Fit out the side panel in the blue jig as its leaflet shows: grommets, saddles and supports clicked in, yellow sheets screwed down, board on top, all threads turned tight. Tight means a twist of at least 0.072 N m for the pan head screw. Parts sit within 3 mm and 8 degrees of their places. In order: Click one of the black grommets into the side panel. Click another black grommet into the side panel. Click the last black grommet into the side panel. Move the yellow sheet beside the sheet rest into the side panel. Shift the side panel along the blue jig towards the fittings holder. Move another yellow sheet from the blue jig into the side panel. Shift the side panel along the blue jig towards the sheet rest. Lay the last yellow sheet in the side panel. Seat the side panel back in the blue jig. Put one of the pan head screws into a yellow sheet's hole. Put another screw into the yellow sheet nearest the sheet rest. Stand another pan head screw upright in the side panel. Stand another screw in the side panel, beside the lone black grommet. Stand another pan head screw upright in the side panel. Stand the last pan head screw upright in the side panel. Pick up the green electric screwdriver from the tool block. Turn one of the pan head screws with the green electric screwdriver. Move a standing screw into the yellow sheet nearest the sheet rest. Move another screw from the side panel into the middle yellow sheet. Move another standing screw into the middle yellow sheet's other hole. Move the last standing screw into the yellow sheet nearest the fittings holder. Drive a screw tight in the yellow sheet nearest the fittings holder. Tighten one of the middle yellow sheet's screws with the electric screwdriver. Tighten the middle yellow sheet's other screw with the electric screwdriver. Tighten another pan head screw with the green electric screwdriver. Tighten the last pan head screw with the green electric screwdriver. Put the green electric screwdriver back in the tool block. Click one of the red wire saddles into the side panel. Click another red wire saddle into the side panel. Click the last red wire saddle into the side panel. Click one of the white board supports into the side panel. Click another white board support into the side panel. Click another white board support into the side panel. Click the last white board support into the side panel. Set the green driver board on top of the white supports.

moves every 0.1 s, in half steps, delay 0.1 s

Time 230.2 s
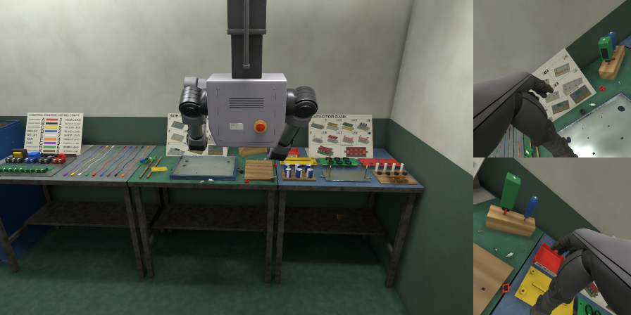C524 R570653679500600500507500600096t515488623i526605624m505606625r484606622l460602603e552643587 L447621676500600500494500400096t515512623i526395624m505394625r484394622l460398603e452637605

hold
Rm500498500
Rm500481499r501490501l500498501
Rm500456485r504458494l505476507
Rm500445462r505437467l511447495
Ri500499500m500459456r503450447l512440467
Rm500483469r501478458l507462454
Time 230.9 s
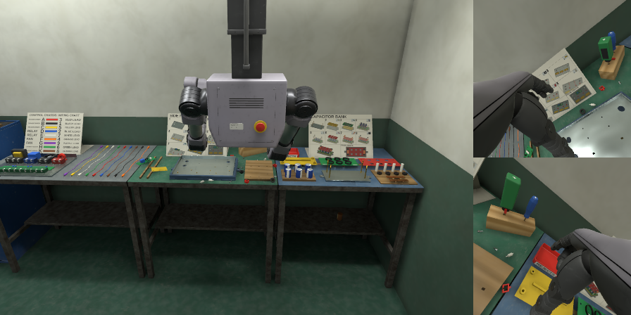C524 R570653679500600500507500600076t515488623i526605624m505552599r489550602l469560606e552643587 L447621676500600500494500400096t515512623i526395624m505394625r484394622l460398603e452637605

Rr500496480l501490466
Ri500501500m500499494r500499493l499502485
Ri500499501m500500496r500500494l500501494
R513510489493506502500t500503501i499492501r500501496 L498524493
R532524473484514504500t500507501i499488501 L494558484
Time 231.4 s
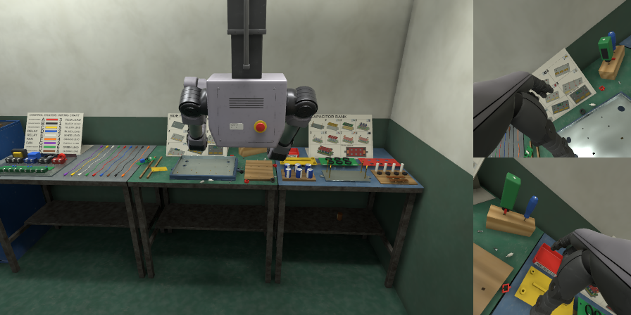C524 R571653678500600500507500600071t515488623i526604625m505544575r489539567l473538561e552643587 L447621676500600500494500400096t515512623i526395624m505394625r484394622l460398603e452637605

R545534462478520507500t500510501i499488500l500500499 L490582475500498500500
R547534461478522507500t500511501i499490500 L489584470
R547530461478522507500t500510500i499490500 L492582469
R546526460478522505500t500511500i499489500 L491580464
R548524459479524503500t500511500i499489500 L490580458
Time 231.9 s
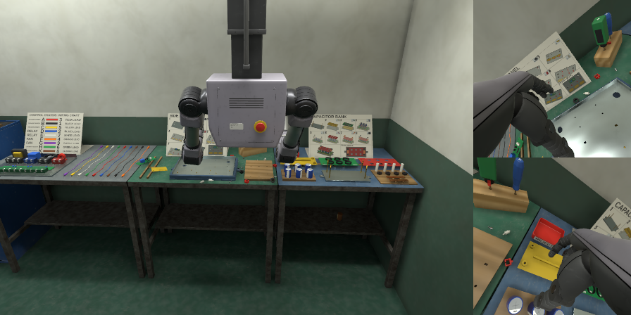C524 R583662667492598480526521594047t515503625i524585626m505544575r489540566l473538560e562646585 L445643668500600500495500400096t515512623i526395624m505394625r484394622l460398603e447648588

R544524458479522503500t500511500i500495500 L493576455
R533516469483516502500t500510500i500495500 L494574451500502500500
R516506488t500503500i499493499m500500499 L493570447
Rt501517497i498478495m500500497r500500498l500500498 L494552459
R498500499500500500500t500498500i500501500m500499500r500500501l500499500
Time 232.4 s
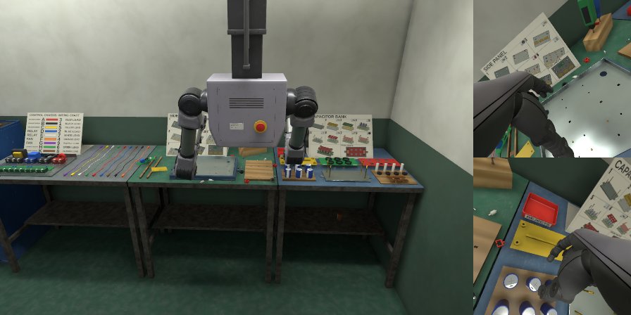C524 R591666659486594469538534586027t515516625i523572625m505544574r489540566l473538559e571648583 L442663655500600500494500400096t515512623i526395624m505394625r484394622l460398603e441656564

Rt500499500i501507501m500500501r500500501l500500501 L500502500
R499498504500500500500t499496501i501510502r500500501l500500501
Rt499500500i500503500
Ri500501500 B500504500
B500515500
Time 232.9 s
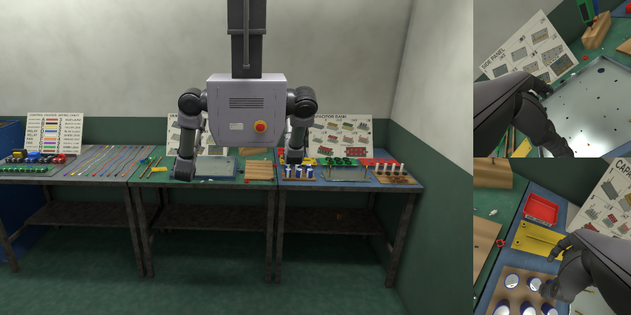C524 R591666659486594469538534586025t515519624i523574625m505544574r489540566l473537560e571647583 L442664654500600500494500400096t515512623i526395624m505394625r484394622l460398603e441656560

B499529500
B499542500
B498551500
B498557500
B498560500
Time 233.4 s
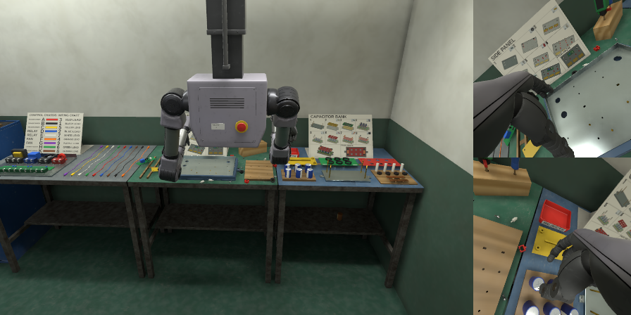C524 R570666660486594469538534586025t515519624i523574625m505544574r489540566l473537560e553647584 L422664655500600500494500400096t515512623i526395624m505394625r484394622l460398603e423656561

B499556501
B499549501
B499539500
B499527499
B500513500
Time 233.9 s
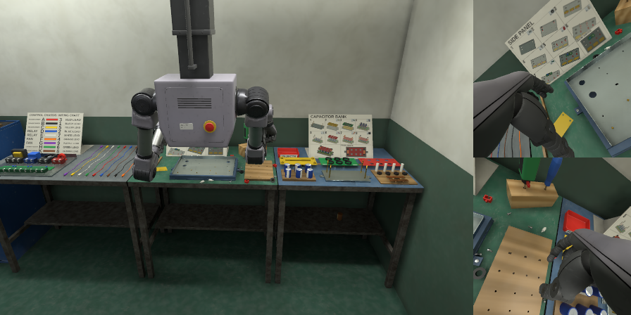C524 R543666661486594469538534586025t515519624i523574625m505544574r489540566l473537560e524647585 L395664656500600500494500400096t515512623i526395624m505394625r484394622l460398603e394656562

hold
hold
hold
hold
hold
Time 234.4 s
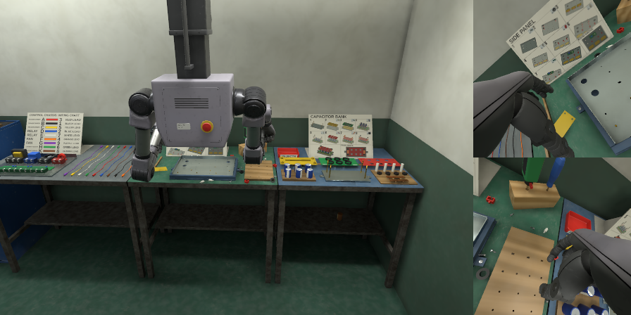C524 R541666662486594469538534586025t515519624i523574625m505544574r489540566l473537560e521647586 L393664656500600500494500400096t515512623i526395624m505394625r484394622l460398603e391656562

hold
hold
R500494500e500494500 L500494500e500494500
R500478500e500478500 L500478500e500478500
R500462500e500462500 L500462500e500464500
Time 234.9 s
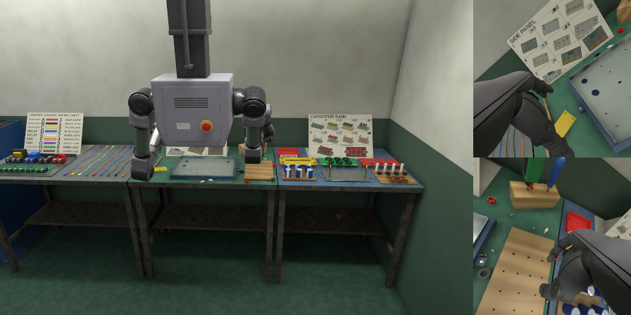C524 R541664661486594469538534586025t515519624i523574625m505544574r489540566l473537560e521647586 L393663656500600500494500400096t515512623i526395624m505394625r484394622l460398603e391656562

R499454502e499458502 L499454502e499458502
R500454500e499458502 L500454500e499458504
R500460500e500460500 L500458500e500460500
R500472500e501464496 L500472500e501464496
L500490500
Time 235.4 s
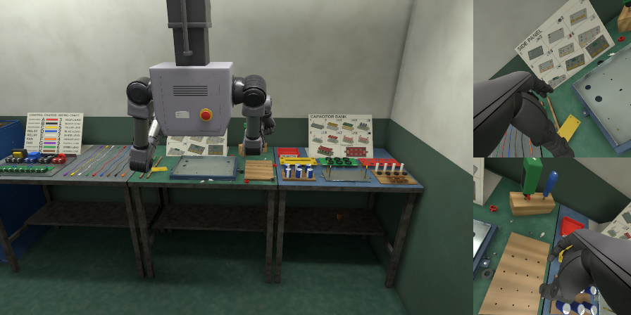C524 R541653662486594469538534586025t515519624i523574625m505544574r489540566l473537560e521636586 L392651656500600500494500400096t515512623i526395624m505394625r484394622l460398603e391645563

hold
R501500498
hold
hold
B499501502
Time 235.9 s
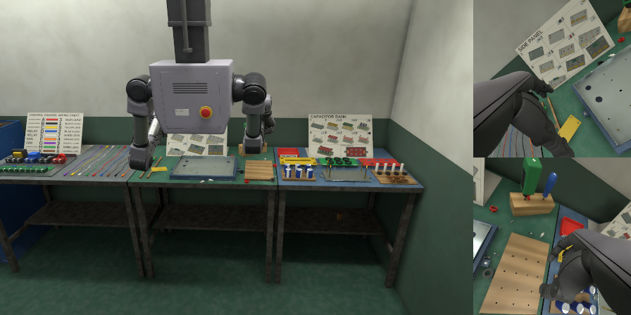C524 R541652662486594469538534586025t515519624i523574625m505544574r489540566l473537560e521634586 L393651656500600500494500400096t515512623i526395624m505394625r484394622l460398603e391643562

B496510513
B491523530
B485536547
B480544557
B480544558
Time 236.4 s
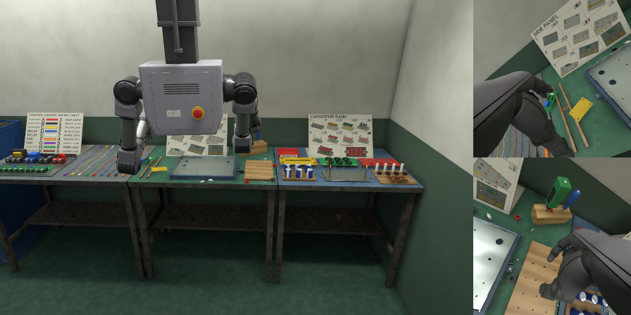C524 R515652665490594468528534590025t514519624i523574625m505544574r489540566l473537560e507634587 L368651644500600500505500400096t515512623i526395624m505394625r484394622l460398603e380643553

B482541554
B486532542
B492519525
hold
hold
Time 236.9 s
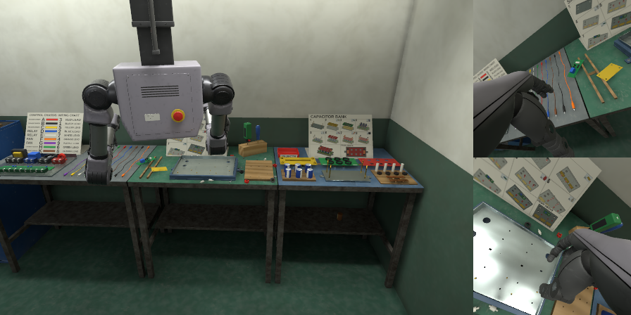C524 R476652664495594466514534593025t514519624i523574625m505544574r489540566l473537560e478634586 L334651620500600500520500402096t515512623i526395624m505394625r484394622l460398603e358643529

hold
hold
hold
hold
hold
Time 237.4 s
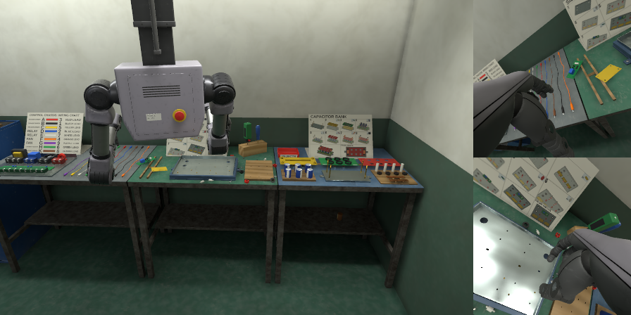C524 R478652665495594466514534593025t514519624i523574625m505544574r489540566l473537560e478634586 L336651621500600500520500402096t515512623i526395624m505394625r484394622l460398603e359643530

hold
R529534491509508496500
R559566480520516495500
R571578473522520493500
R571580475522520493500
